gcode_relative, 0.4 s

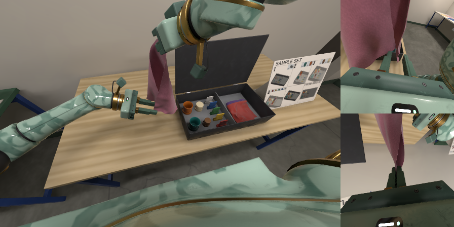R 457 -74 450, 74 36 -58, -44 90 -1, 2. L 417 -21 231, -17 -92 -36, -98 18 0, 30. Base. Head -14 55. Camera 123 -17 603, 56 -14 -82, -24 -97 0

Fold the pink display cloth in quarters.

T1 G91 G1 X0.0 Y0.0 Z0.0 A0.0 B0.0 C0.0 S0.0
T2 G91 G1 X-1.0 Y-2.7 Z-0.1
